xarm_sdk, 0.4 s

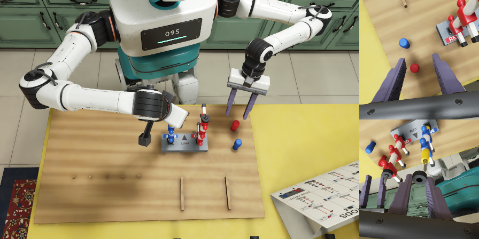R 394 -72 318, -30 36 -89, -76 -65 -1, 27. L 399 167 174, 31 -20 -93, -54 -84 1, 53. Base. Camera 766 -221 1103, -39 18 -90, 32 95 5
right.set_servo_cartesian([393.7, -72.4, 317.9, -179.7, 27.7, -49.4])
right.set_gripper_position(179)
left.set_servo_cartesian([399.2, 167.1, 173.8, 179.6, -21.5, -32.4])
left.set_gripper_position(349)
base.move(0.0, 0.0, 0.0)

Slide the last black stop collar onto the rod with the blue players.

right.set_servo_cartesian([382.9, -75.2, 295.9, -180.0, 28.0, -49.9])
right.set_gripper_position(2)
left.set_servo_cartesian([400.6, 188.2, 108.5, 180.0, -22.0, -34.5])
base.move(0.1, -0.2, 0.0)
